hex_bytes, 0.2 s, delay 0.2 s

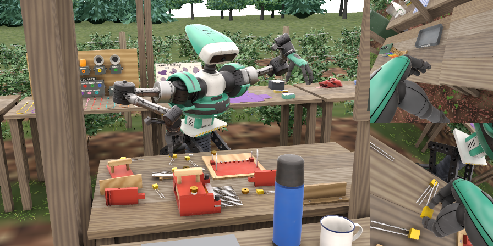R -75 590 1578, 0 100 0, -1 0 100, 8, tips 15 30 124, 15 62 125, 6 45 63, -10 42 56, -22 41 51. L 552 352 1915, 0 100 0, -71 0 71, 96, tips 15 12 123, 21 -106 124, 4 -106 125, -13 -107 122, -28 -104 102. Base. Camera 1505, -1 28 96, 100 3 0

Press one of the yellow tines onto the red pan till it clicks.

54A81E795804806789FFF800800800800800800800800800800800800800800800800800800800800800000800800800800800800800800800800800800800800800800800800
